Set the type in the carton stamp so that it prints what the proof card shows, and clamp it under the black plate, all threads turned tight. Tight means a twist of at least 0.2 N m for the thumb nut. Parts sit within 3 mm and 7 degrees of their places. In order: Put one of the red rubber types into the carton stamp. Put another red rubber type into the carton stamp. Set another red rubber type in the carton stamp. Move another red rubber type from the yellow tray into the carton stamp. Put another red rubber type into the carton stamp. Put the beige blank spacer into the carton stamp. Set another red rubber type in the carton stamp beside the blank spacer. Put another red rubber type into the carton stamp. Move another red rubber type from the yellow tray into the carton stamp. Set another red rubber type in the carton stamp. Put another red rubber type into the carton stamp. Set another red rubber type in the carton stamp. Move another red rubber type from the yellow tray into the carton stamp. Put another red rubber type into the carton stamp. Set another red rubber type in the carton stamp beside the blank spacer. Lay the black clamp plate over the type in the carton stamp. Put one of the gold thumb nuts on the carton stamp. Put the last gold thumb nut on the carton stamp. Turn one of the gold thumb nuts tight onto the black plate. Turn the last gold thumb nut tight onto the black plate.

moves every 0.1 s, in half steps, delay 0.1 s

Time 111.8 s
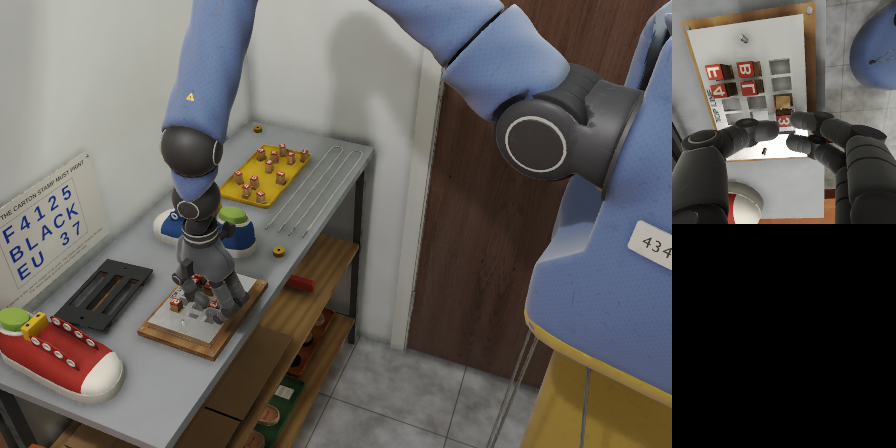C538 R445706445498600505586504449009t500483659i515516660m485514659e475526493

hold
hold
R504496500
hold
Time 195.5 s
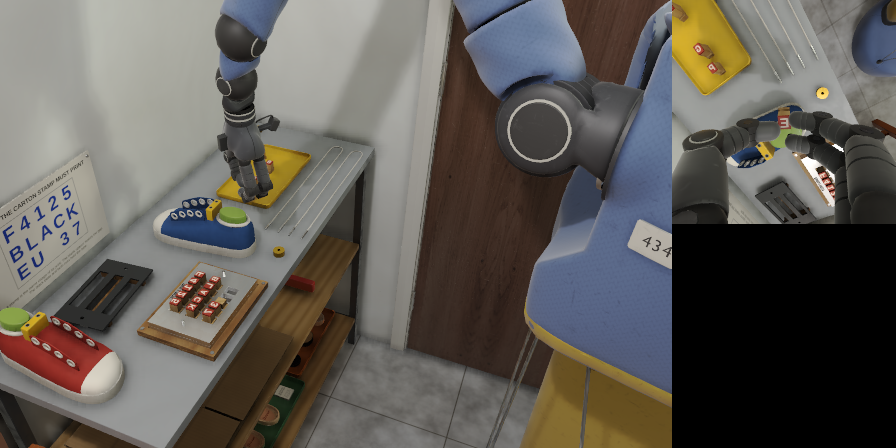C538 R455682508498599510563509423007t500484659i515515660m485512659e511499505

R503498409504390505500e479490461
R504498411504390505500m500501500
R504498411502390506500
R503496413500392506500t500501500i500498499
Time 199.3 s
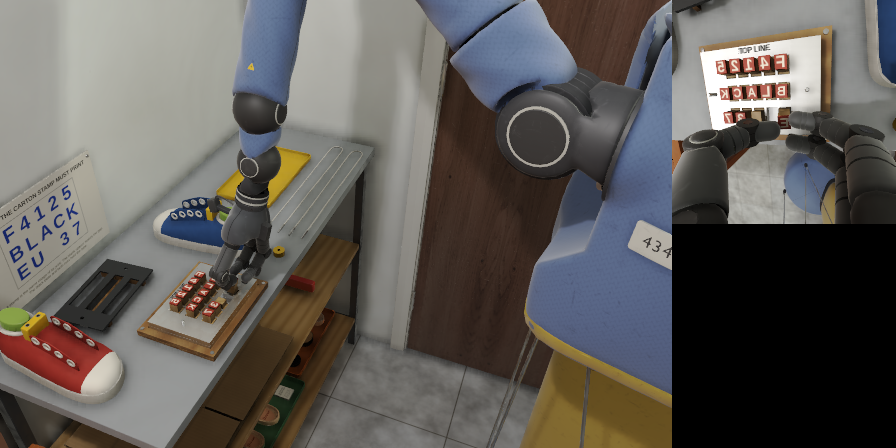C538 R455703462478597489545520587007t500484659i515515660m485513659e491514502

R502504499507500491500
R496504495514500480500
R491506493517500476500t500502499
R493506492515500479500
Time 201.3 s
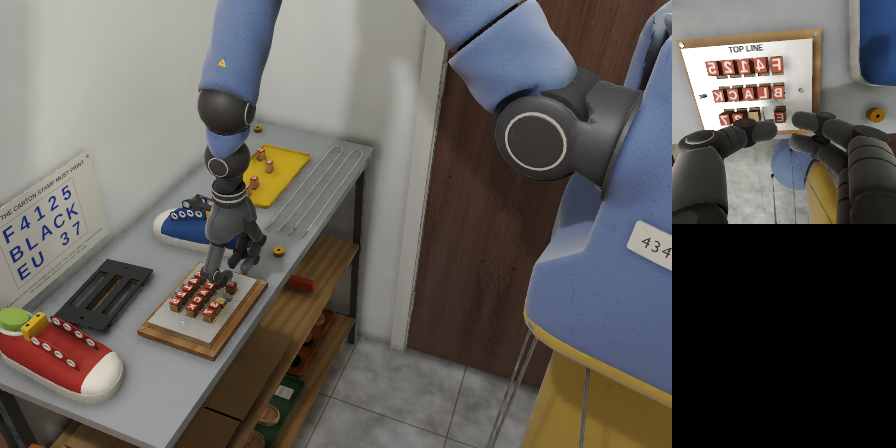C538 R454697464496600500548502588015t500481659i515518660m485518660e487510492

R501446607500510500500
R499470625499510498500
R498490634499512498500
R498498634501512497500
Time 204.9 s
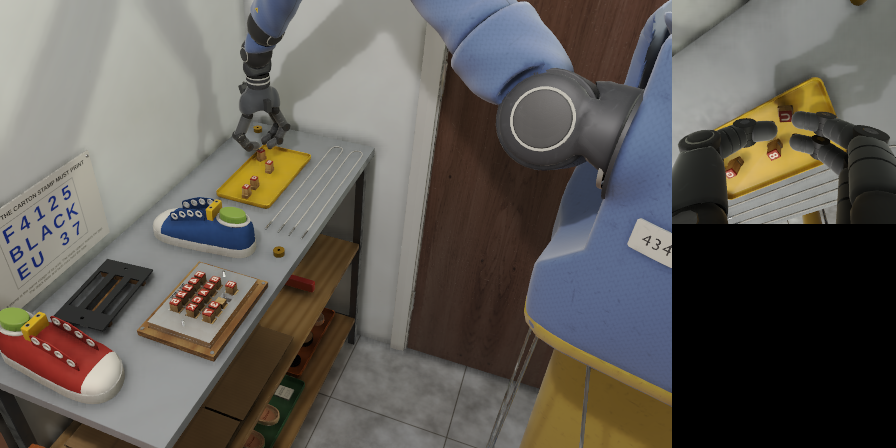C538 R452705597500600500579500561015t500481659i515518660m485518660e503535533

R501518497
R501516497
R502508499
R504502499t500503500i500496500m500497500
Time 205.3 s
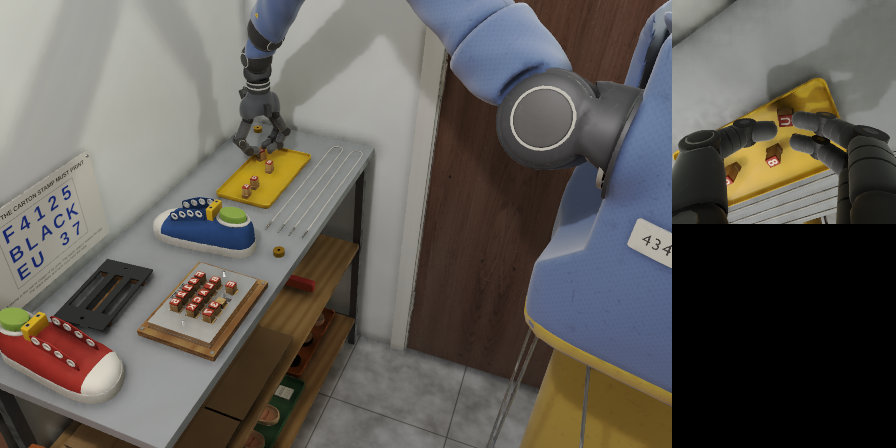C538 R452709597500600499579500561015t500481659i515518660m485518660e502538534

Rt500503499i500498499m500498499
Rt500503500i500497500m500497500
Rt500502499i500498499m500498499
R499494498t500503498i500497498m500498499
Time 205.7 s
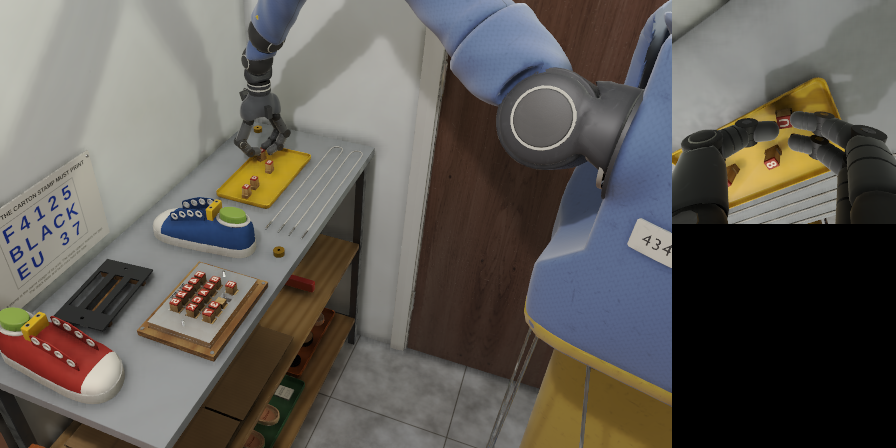C538 R453710597500600500579500561011t500483659i515516660m485516660e502538534

R499480498t500504498i500496498m500497499e501506504
R501462497i500495498e509492501
R502440495t500504498m500498499
R501422487500502500500
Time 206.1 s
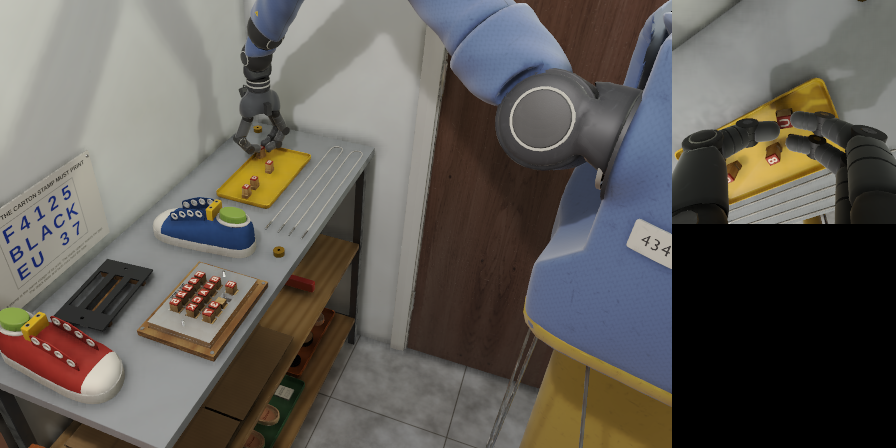C538 R452706597500600500579500561009t500483659i515517660m485513659e503535533

R502414465501508502500i500495498
R502418437499514503500t500503499i500496499m500501501
R500426406499522503500t500502499
R498438379500528504500
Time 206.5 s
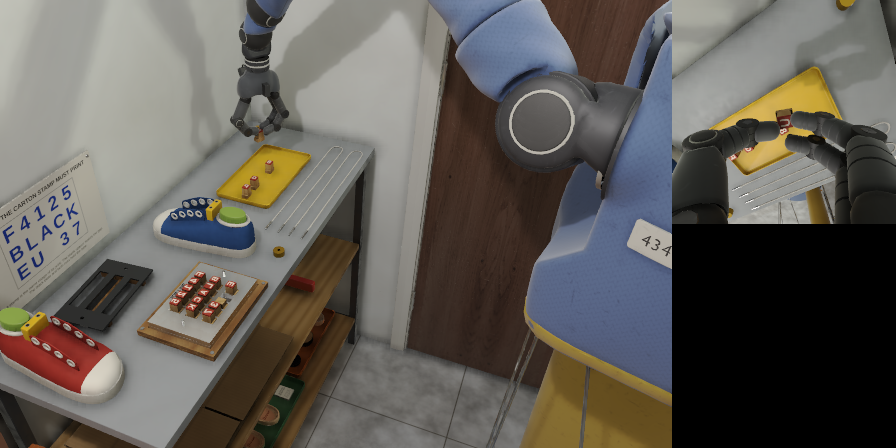C538 R453690590498600500583501556008t500484659i515517661m485512659e509521527

R498460366501530504500t500501499i500497498m500501500
R499482363501530504500e521466481
R499496363500530504500m500501500e515478488
R500498361500532504500i500498499e506482487
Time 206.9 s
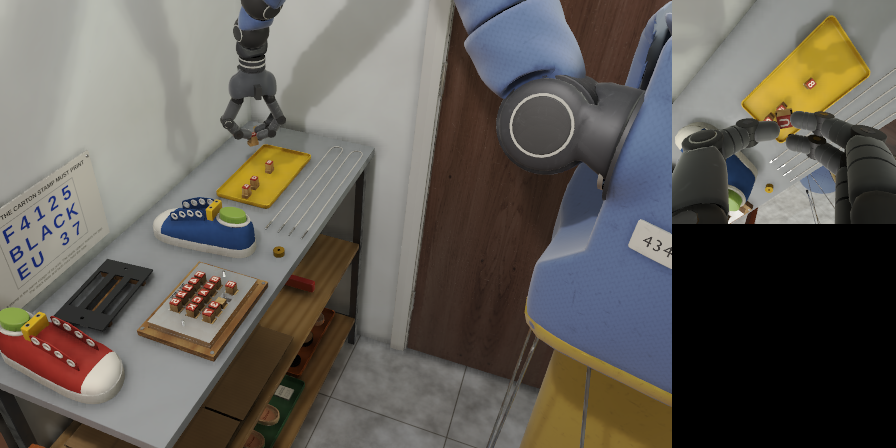C538 R452681563495600503593503537009t500483659i515516661m485513659e517507519

R501498363501532504500e498486484
R500496361502532506500
R500496361504532505500i500497498
R500496361503532503500
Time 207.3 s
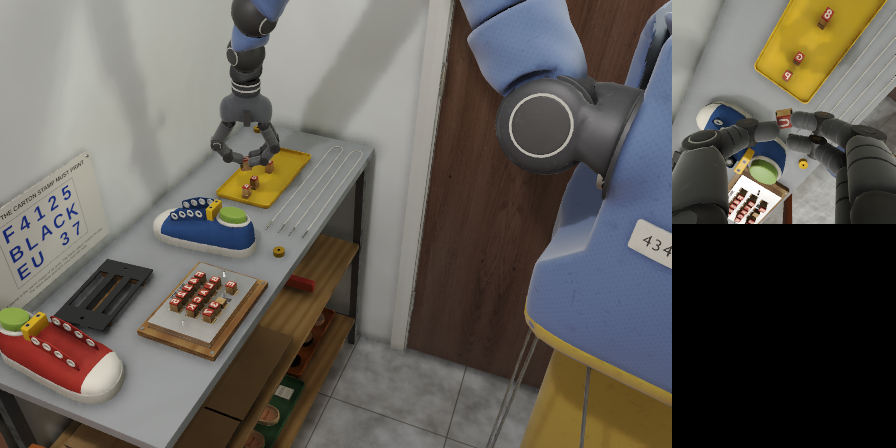C538 R451681534492600506599507514009t500483659i515516661m485514659e519501515

R500498361501532504500i500497499
R501500363501530504500t500502499
R500498361503530503500i500497499
R499498363503532503500
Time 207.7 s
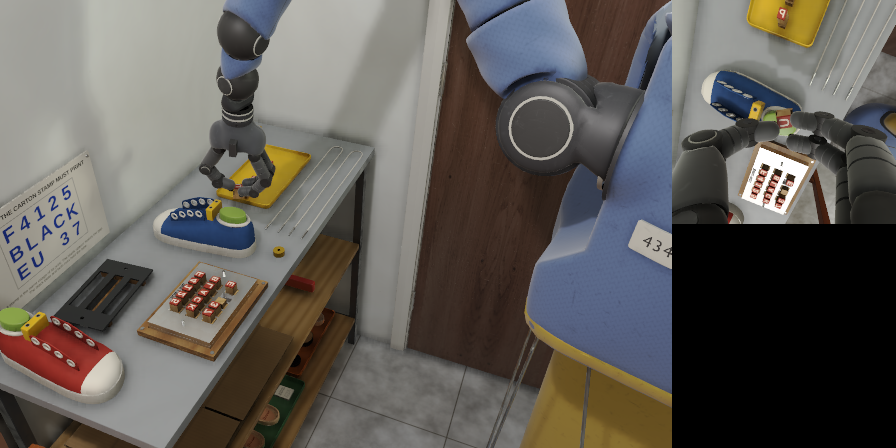C538 R450681505491599511599510491009t500483659i515516660m485514659e514500509

R499496363503532503500
R501498369504530500500
R501500380504528500500
R500506395503526501500e431530454
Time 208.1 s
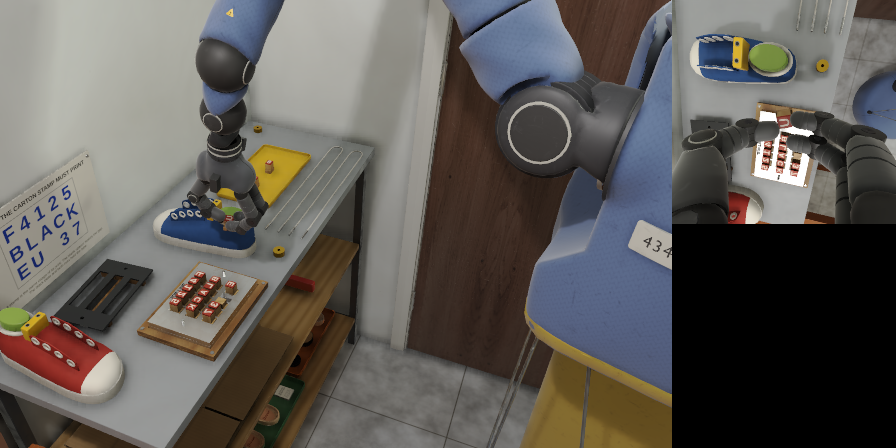C538 R450681476492598516594512469009t500483659i515516661m485514659e502503500

R503522418501520502500e434538461
R503542437501514502500
R501558459500508500500
R501564476500506500500
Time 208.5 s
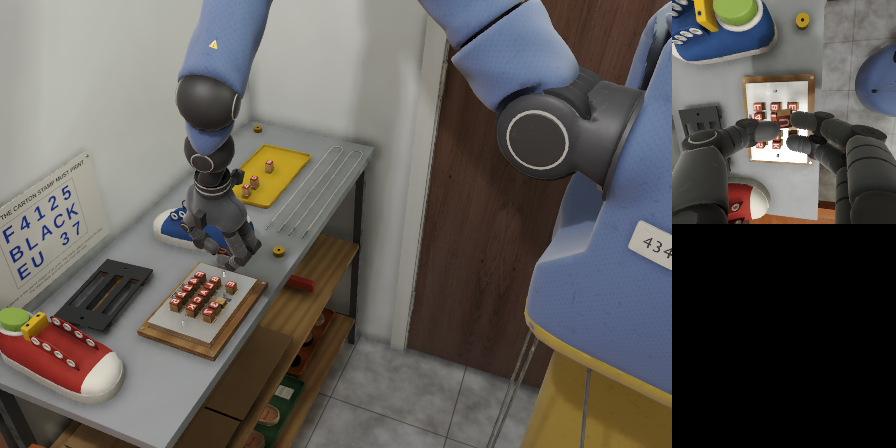C538 R449686458494598520588514455009t500483659i515516661m485514659e487510491

R502550489
R503530497
R504512500
hold
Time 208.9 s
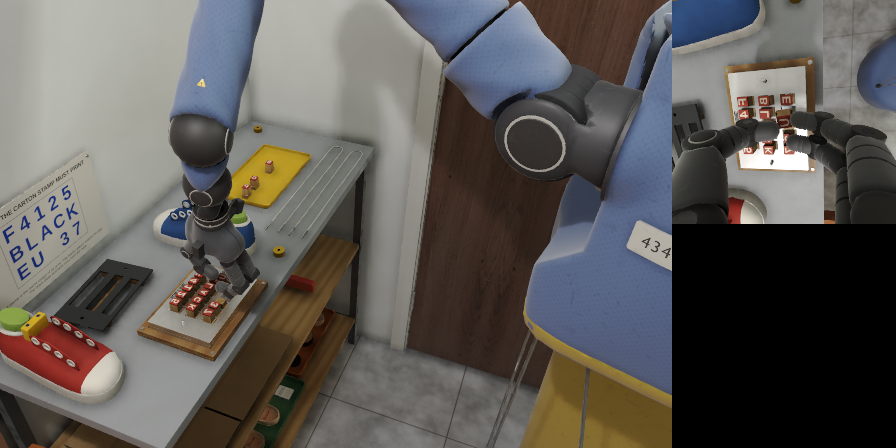C538 R449697454495598520587514453009t500483659i515516661m485514659e478520491

hold
hold
hold
hold
R504496500
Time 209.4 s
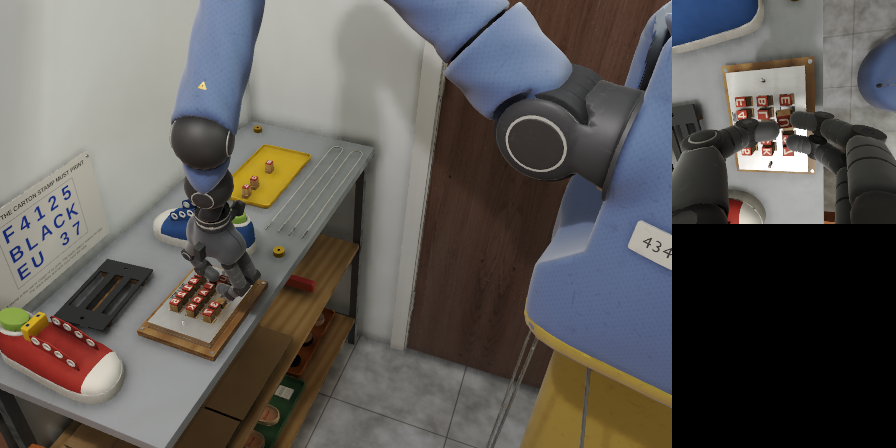C538 R449698454495598520587514453009t500483659i515516661m485514659e478521491

R505496502
hold
hold
hold
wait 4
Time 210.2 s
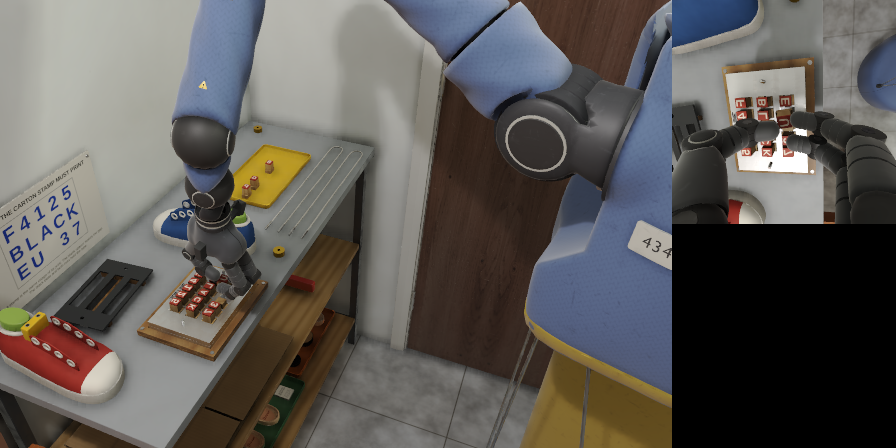C538 R449698455495598520587514453009t500483659i515516661m485514659e478521491

hold
R502498499503510503500
R500502500504518505500
R500510500503514503500
R502514499
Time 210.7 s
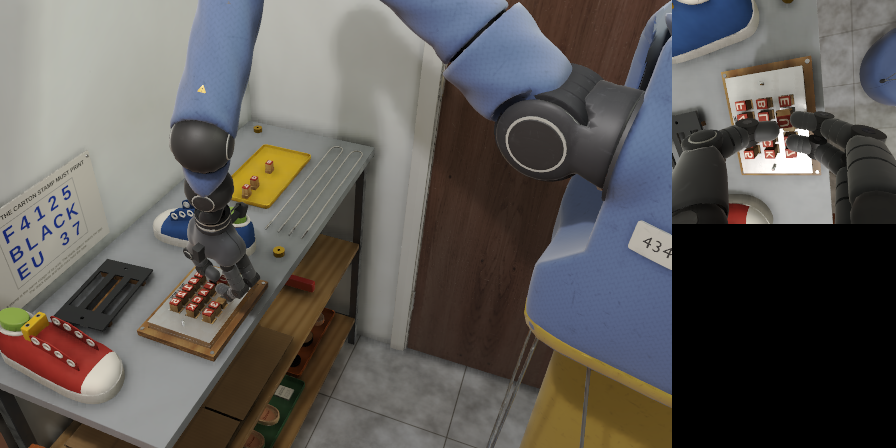C538 R449699455495597522583517447009t500483659i515516661m485514659e476522490

R504516499
R504514499
R504510499
R503506497e490512497
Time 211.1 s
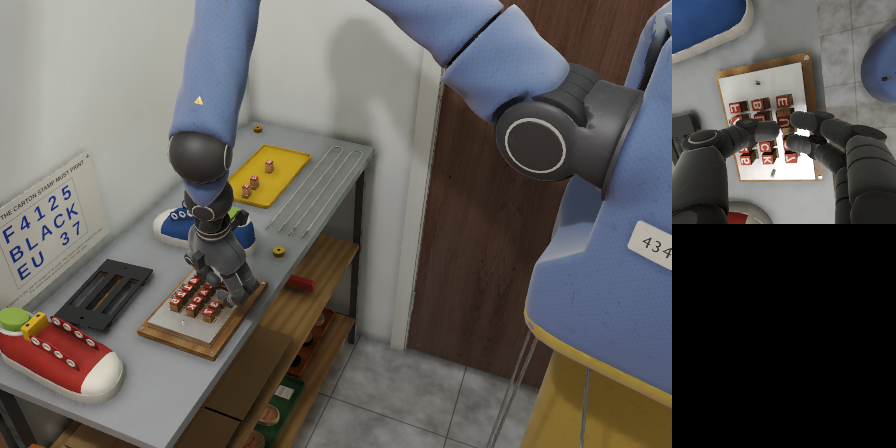C538 R449702454495597523582517446009t500483659i515516661m485514659e474526490

R505506496e490512497
R505506496498500501500e493512505
R503504501489500498500e512504532
R499504509476500494500
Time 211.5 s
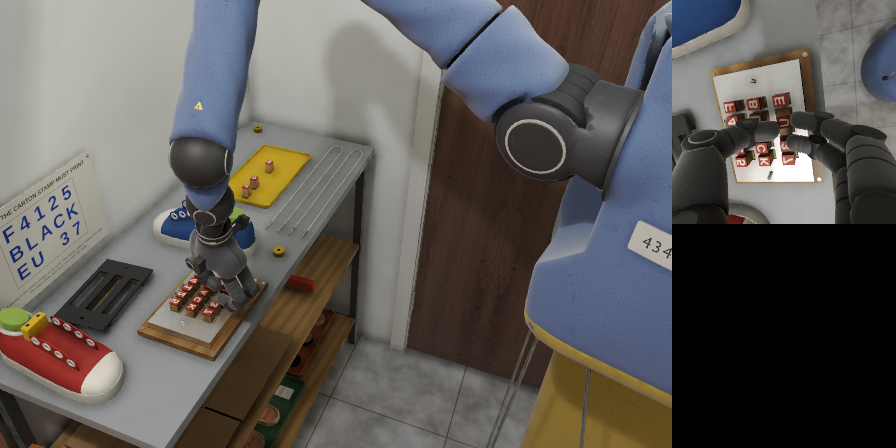C538 R449704454495597523582517446009t500483659i515516660m485514659e472527489

R501504513472500494500
R501502513474500493500m500500501
R500500506483500496500t500503499i500496498
hold
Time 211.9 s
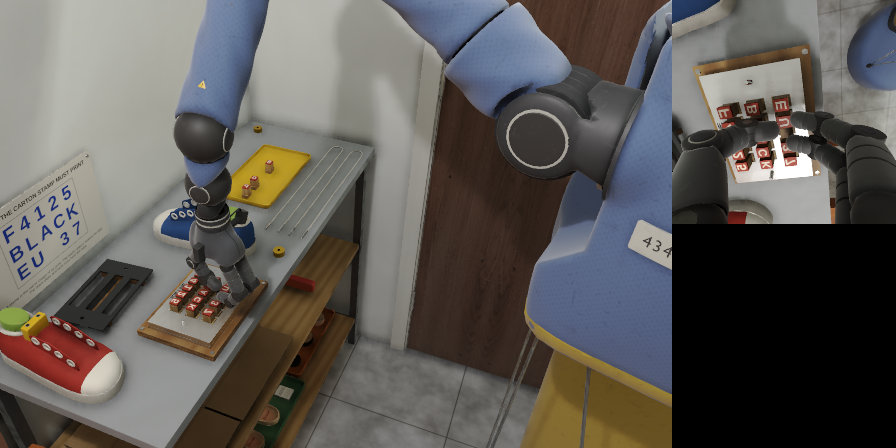C538 R449705455500600504583502444009t500483659i515516660m485514659e480526500

R502498499498500501500
Rt500502499
Ri500497499
Rm500501501
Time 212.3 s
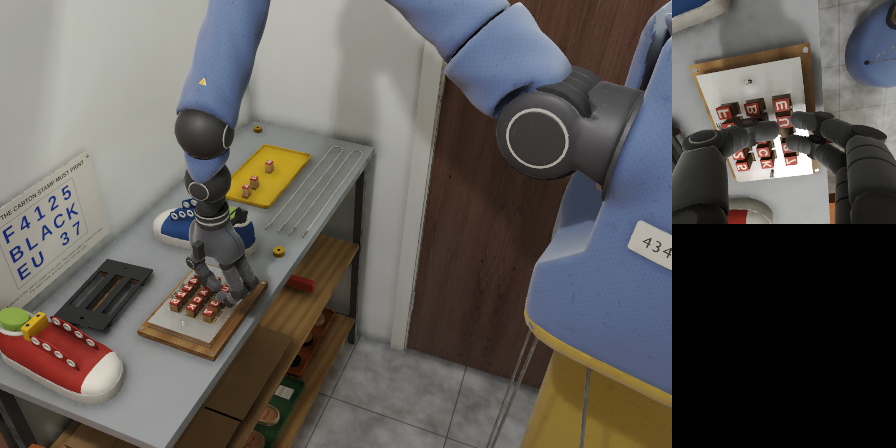C538 R449706455500600502583501444009t500483659i515516660m485513659e481525502

hold
hold
Rt500501499i500498499
Rt500501500i500499500m500500499
Rt500499500i500501500m500501500
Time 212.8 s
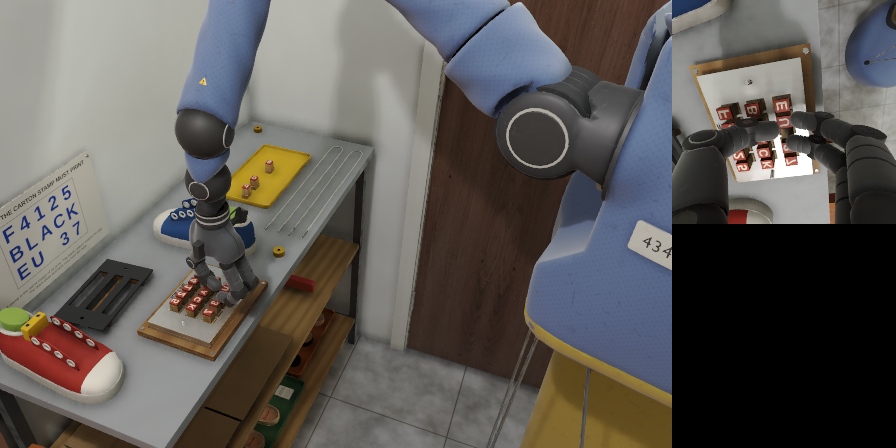C538 R449705455500600502583501444009t500483659i515516661m485513659e481525502

Rt500497500i500503500m500503500
hold
Ri500501500m500503501
hold
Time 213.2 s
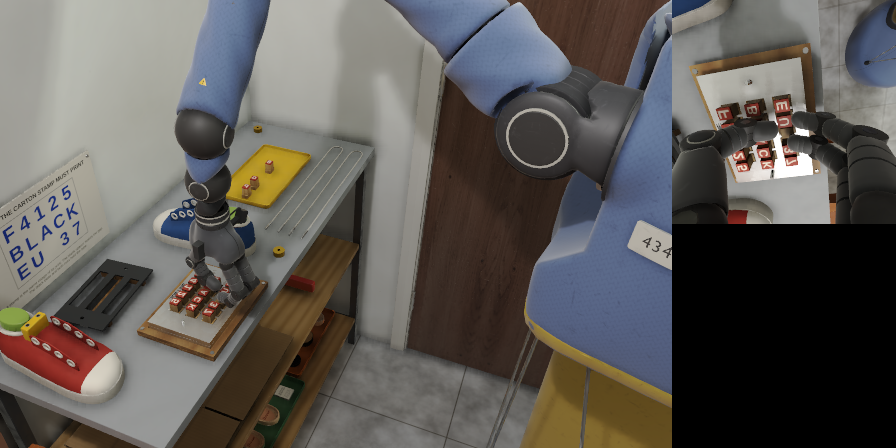C538 R449706455500600502583501444013t500481659i515518661m485516659e481525502

hold
R503490501m500501500
R503476501
R496464501500498500500t500493500i500506500m500507500
R484460502t500485499i500515499m500516500
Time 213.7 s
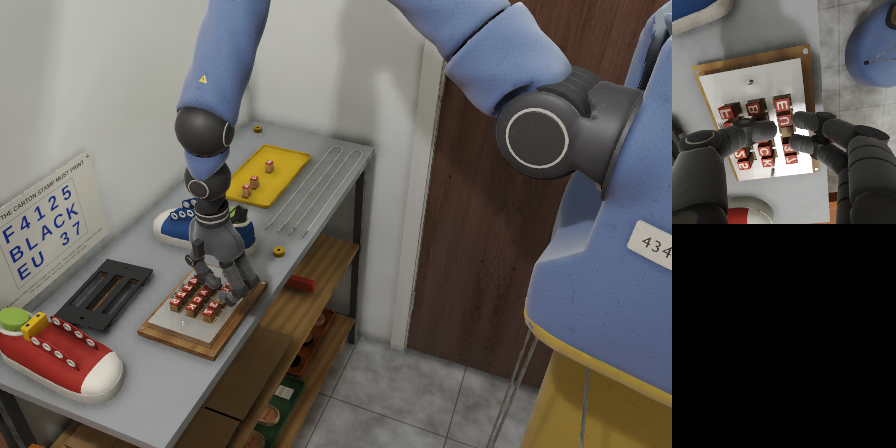C538 R449704455500600502583501444015t500480659i515518661m485517660e482524502

R467468502500494500500t500483505i500522510m500523511
R444482505500490500500t500481515i500525517m500525518e489504489
R426494507500488500500t500473516i500521513m500520513e478516487
R417498508500488500500t500471511i500520506m500520506e474524489
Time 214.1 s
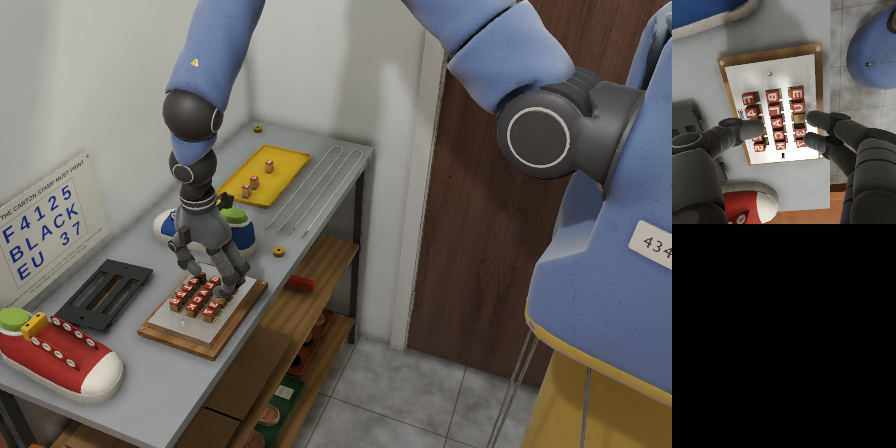C538 R441698456500600502585501448058t500461666i515541671m485541671e484520501

R415496507498488501500t500474504i500521502m500522502e473526491
R417496506498488501500t500484500i500520501m500520501e472528489
R417496508498486501500
R415496507499486503500m500505500
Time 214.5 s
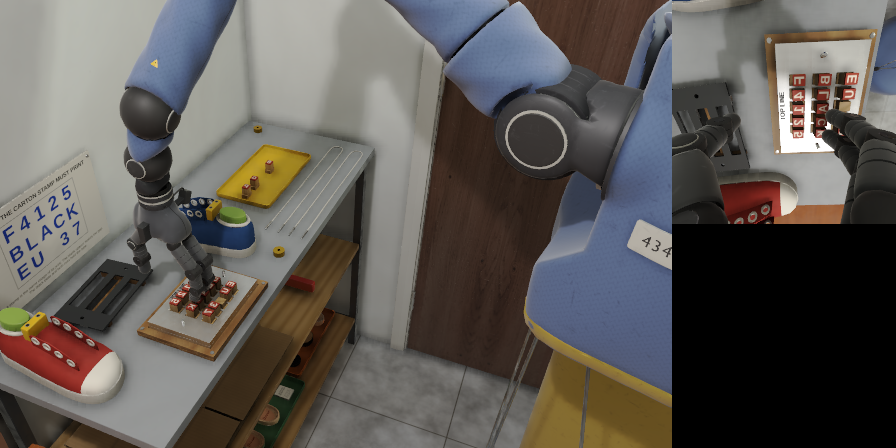C538 R423698458500600501590500456117t500428677i515567678m485568678e479524498

R413494508499488503500t500499500
R417496506498488501500
R419496508499488503500
R428496508501488502500
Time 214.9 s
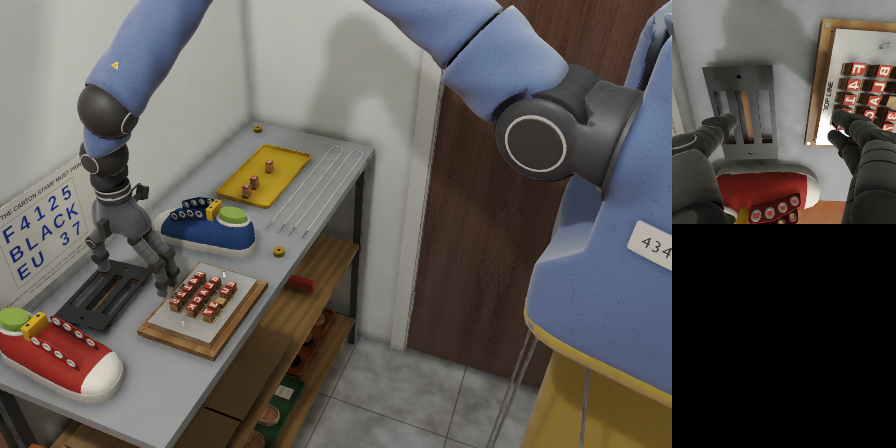C538 R404698460501600500594499465124t500426677i515573678m485573678e474530495

R442498505501490502500
R458498503499494503500
R473498502499496503500e482520488
R488500502
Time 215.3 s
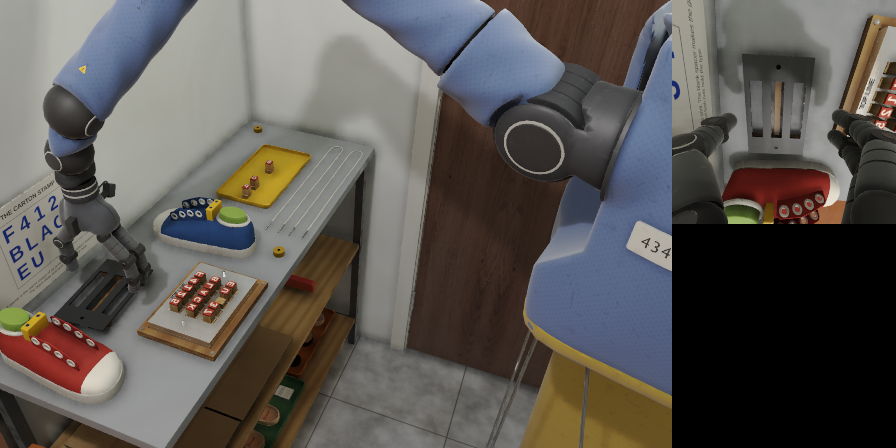C538 R391698461500600500596499472125t500426677i515573678m485573678e469535492

R496500501
hold
R503498501
hold
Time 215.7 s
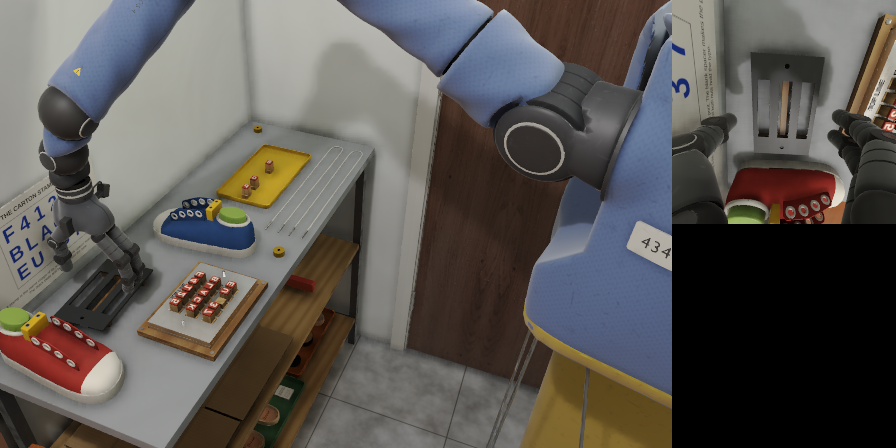C538 R388699461500600500596500473125t500426677i515573678m485573678e468535490

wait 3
R504498499
R502504499
R503514501500498500500
R503526501
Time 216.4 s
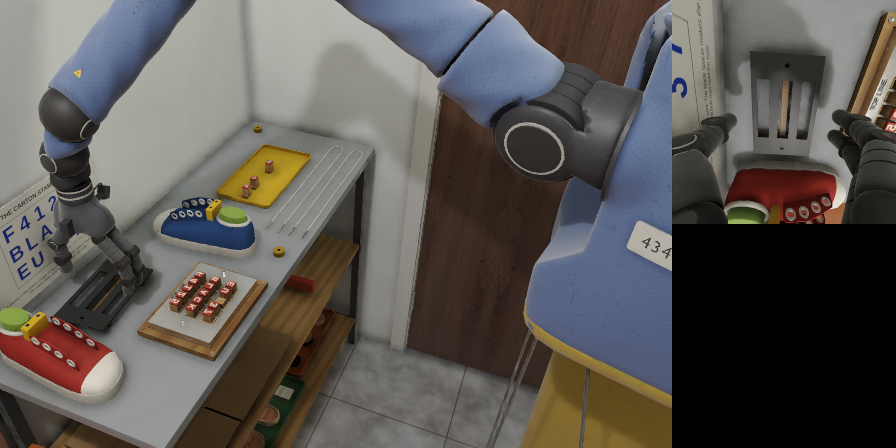C538 R388700461500600500596500473125t500426677i515573678m485573678e468536490

R503534501
R503536501
R504528500
R504516500
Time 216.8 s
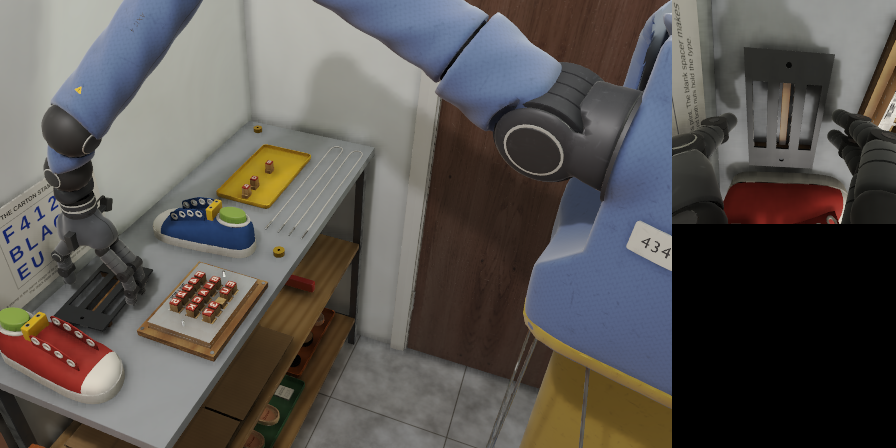C538 R388708461500600500596500473125t500426677i515573678m485573678e465541491

R502506499
R504504499
R504502499
hold
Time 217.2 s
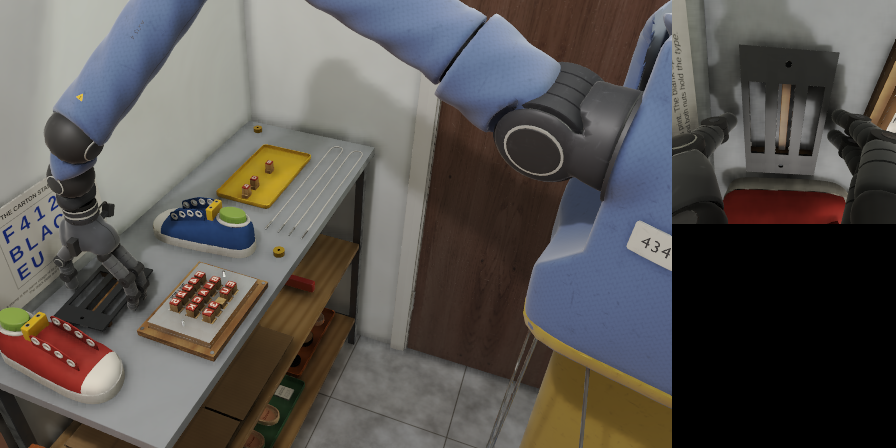C538 R389710461500600500596500473125t500426677i515573678m485573678e464544491

hold
Rt500505500i500494500m500495500
Rt500513500i500487500m500488500
Rt500510500i500495500m500494500
Rt500506501i500495501m500496501
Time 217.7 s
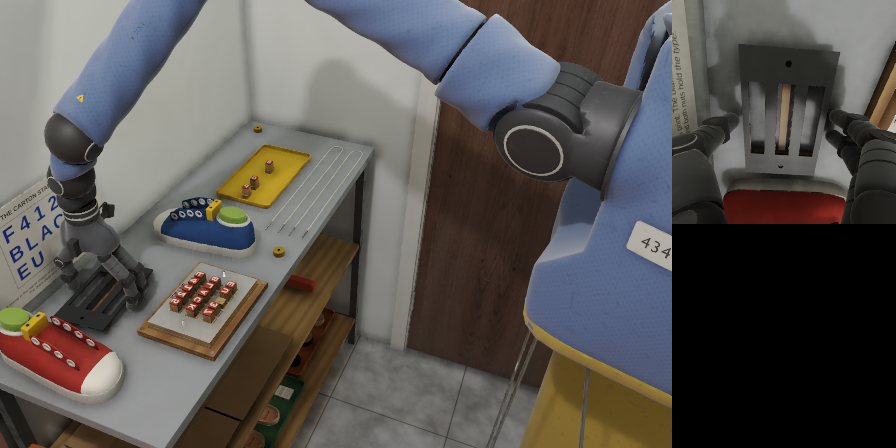C538 R388710461500600500596500473114t500431677i515567678m485568678e464544491

Rt500514501i500488501m500489501
Rt500525500i500478501m500480501
R503498501t500527498i500478500m500479500
Rt500530497i500475499m500477499
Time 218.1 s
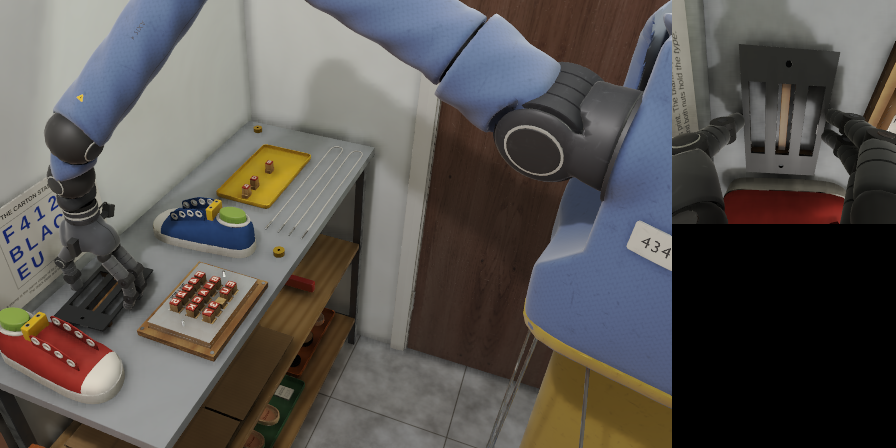C538 R388710461500600500596500473104t500436677i515563678m485563679e464544491

Rt500529497i500476499
Rt500527498i500477499m500478499
Rt500524499i500479500m500481500
R503496501t500521499i500482500m500484500
R503488501t500519500i500484500m500486500
R503476501t500518500i500485500m500487500
R504458499t500516500i500486500m500488500
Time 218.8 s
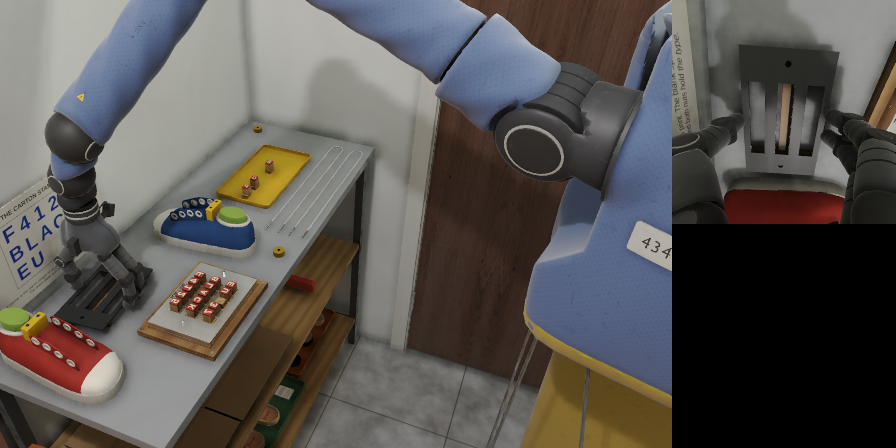C538 R388710461500600500596500473103t500437677i515562678m485562678e464543491

R506450500t500512499i500489500m500490500
R517452500t500507500i500493500m500494500
R533462498500502500500t500504500i500496500m500497500
R558478495500504500500t500502500i500498500m500499500e516476507
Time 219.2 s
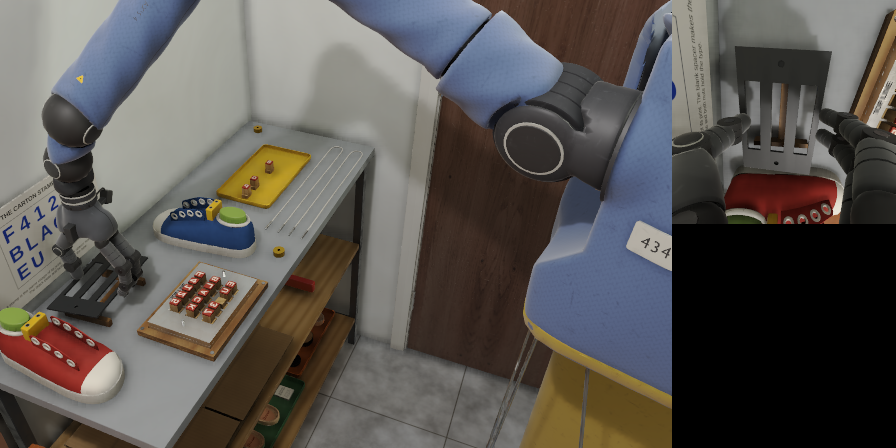C538 R390701461500600500596500473089t500444677i515555678m485555679e468537492

R581490492500504500500t500501500i500499500m500500499
R597496490500504500500t500500499i500500499m500501500
R608498491499506498500t500498500i500502500m500502500
R610498492499506498500t500495500i500505500m500504500
